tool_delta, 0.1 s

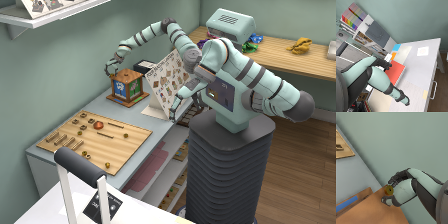R -342 865 1725, 1 100 1, -96 1 28, 35, tips 12 16 105, 20 63 105, 6 63 105. L 54 523 788, 0 100 0, 83 0 55, 81, tips 13 10 103, 18 -89 104, 3 -90 105. Base. Camera 1036, 0 55 83, 100 0 0

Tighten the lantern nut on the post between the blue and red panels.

R499501499499501492489t500506500i500496500m500495500 L500500500 B500500500
